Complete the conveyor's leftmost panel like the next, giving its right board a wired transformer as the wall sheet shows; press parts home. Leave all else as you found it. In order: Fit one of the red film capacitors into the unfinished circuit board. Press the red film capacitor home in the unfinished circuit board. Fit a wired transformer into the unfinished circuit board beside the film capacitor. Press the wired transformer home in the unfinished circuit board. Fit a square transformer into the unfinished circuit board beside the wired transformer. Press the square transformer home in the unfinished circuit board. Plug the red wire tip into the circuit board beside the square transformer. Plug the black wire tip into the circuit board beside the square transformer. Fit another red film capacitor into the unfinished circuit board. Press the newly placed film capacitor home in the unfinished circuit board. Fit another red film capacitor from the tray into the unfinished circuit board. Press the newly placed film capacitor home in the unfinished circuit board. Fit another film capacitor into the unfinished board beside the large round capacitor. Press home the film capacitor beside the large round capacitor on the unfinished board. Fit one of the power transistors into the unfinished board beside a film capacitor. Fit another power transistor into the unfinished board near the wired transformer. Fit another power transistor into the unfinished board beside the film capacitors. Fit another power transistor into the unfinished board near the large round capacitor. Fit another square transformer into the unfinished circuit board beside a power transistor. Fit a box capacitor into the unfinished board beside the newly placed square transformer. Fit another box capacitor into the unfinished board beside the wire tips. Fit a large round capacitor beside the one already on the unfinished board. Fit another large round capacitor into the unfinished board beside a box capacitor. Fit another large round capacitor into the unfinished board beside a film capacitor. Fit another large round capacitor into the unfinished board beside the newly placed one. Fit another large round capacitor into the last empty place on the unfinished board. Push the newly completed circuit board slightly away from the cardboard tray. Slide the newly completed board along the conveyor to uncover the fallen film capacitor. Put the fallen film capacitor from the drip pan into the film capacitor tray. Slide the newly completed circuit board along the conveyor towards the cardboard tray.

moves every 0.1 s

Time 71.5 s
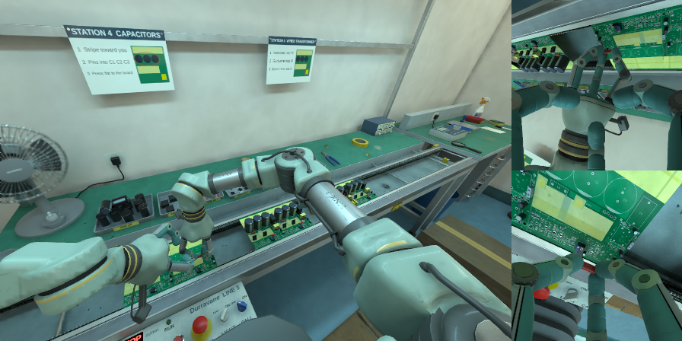C533 R463642340505599486591501542011t500476646i506504646m492504647e536566348 L457613320522576561430556456036t500526633i522487633m478487633e390541263 E473534

R502516500 L514540507493467493500
R501511500 L512535507494471494500e503526508
L508521504497482496500e494508495
L503508502
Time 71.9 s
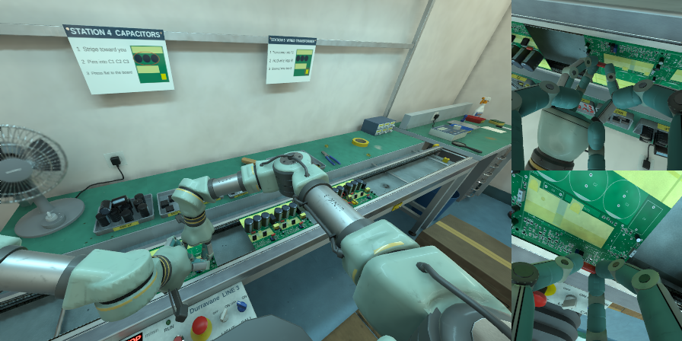C533 R463646339505599486591502542011t500476646i506504646m492504647e535569347 L460624321508579561451556434036t500526633i522487633m478487633e400550276 E473534

R502501500
hold
Rm504495497
hold
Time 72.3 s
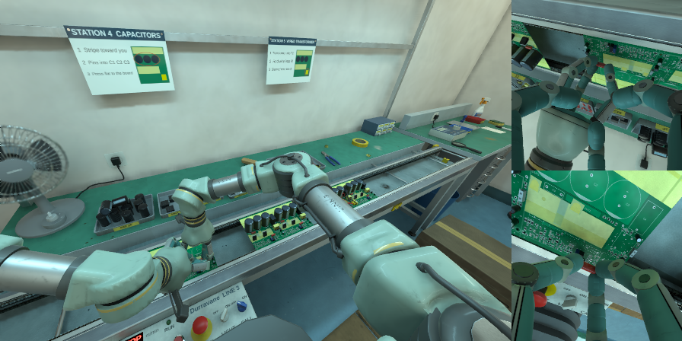C533 R463646340505599487591501542011t500476646i506504646m492504647e535569347 L460624321508579561451557433036t500526633i522487633m478487633e400549276 E473534

L502501502
R503501500 L502501503
R503501499 L501501503
hold
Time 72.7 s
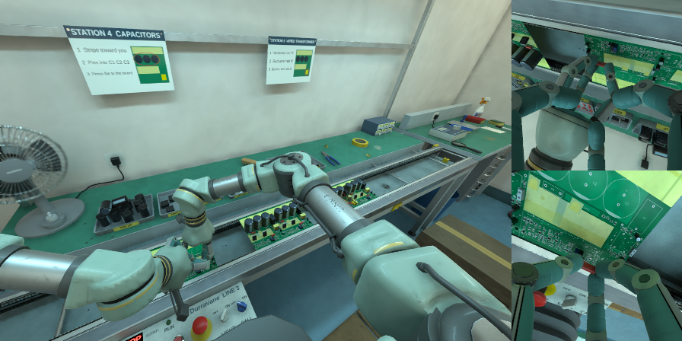C533 R463646339505599487591502542011t500476646i506504646m492504647e535569347 L460624322508579561451557434036t500526633i522487633m478487633e400549276 E473534

hold
hold
L506511496494497493500
L510520490487495486500
L512528486483493481500
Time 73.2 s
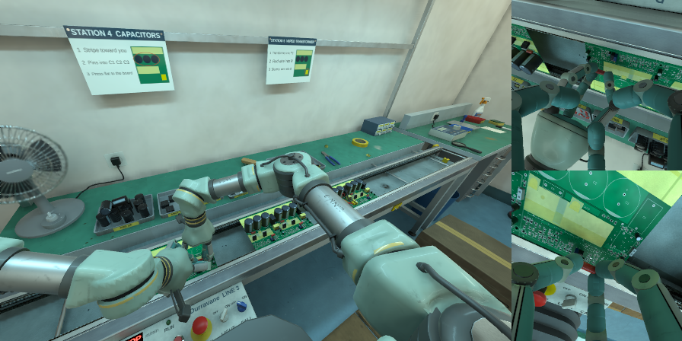C533 R463646339505599487591502542011t500476646i506504646m492504647e535569347 L461626321510581558455556430036t500526633i522487633m478487633e399553275 E473534

L512528486482493480500
L513529486481492481500
L514528486480492482500
L514529486479492484500
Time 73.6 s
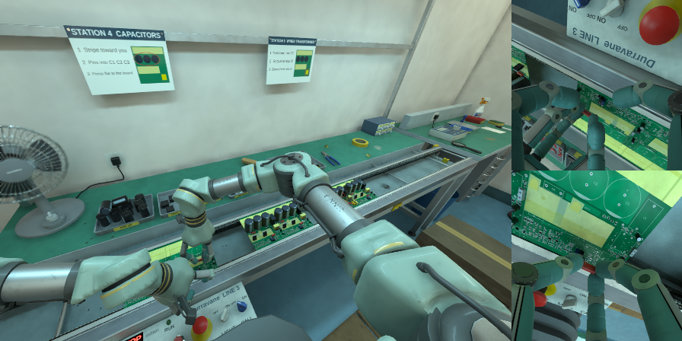C533 R463646339505599487591501542011t500476646i506504646m492504647e535569347 L466637314529588538478544413036t500526633i522487633m478487633e395563271 E473534

L513528487480493485500
L511524489483494488500
L508519491486495491500
L506512494492497495500
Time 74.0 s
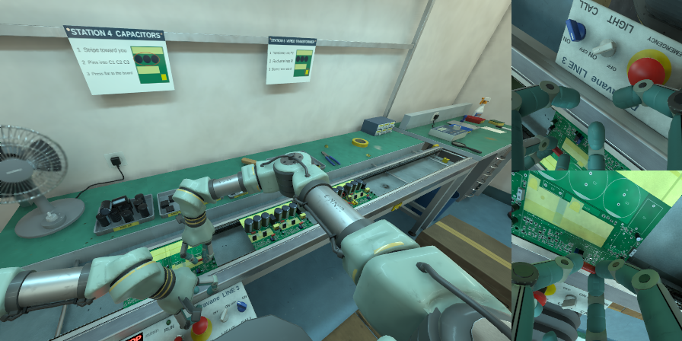C533 R463646339505599487591502542011t500476646i506504646m492504647e535569347 L470645310540589522491528404036t500526633i522487633m478487633e394571270 E473534

hold
hold
hold
hold
L501501500
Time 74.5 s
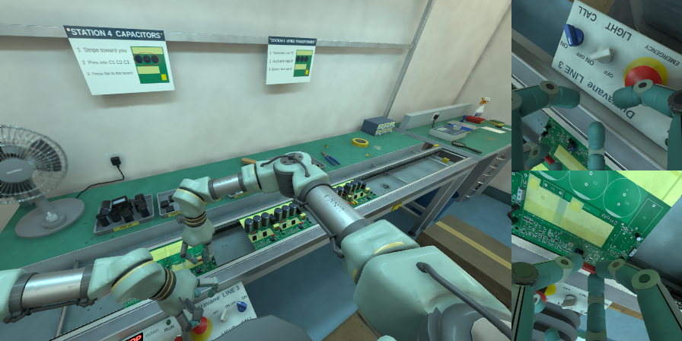C533 R463646339505599487591502542011t500476646i506504646m492504647e535569347 L471647309543588519494523403036t500526633i522487633m478487633e394572270 E473534

R502502501497500498500
R501502502491499494500
R501503502486499491500
R501503502484498490500
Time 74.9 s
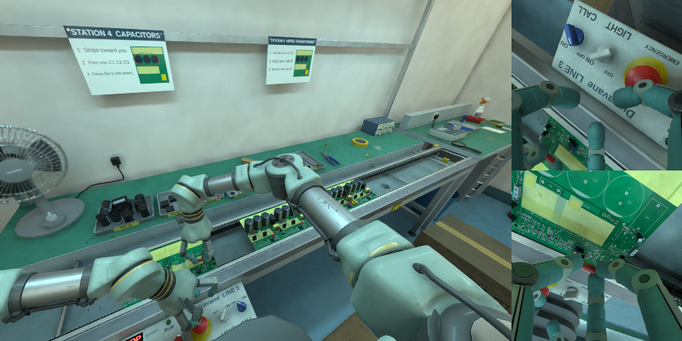C533 R463647340512596475590499543011t500476646i506504646m492504647e530569346 L470647309543589519494523403036t500526633i522487633m478487633e394572269 E473534

R501506500488499492500
R502510500493499496500
R503514499
R504516499
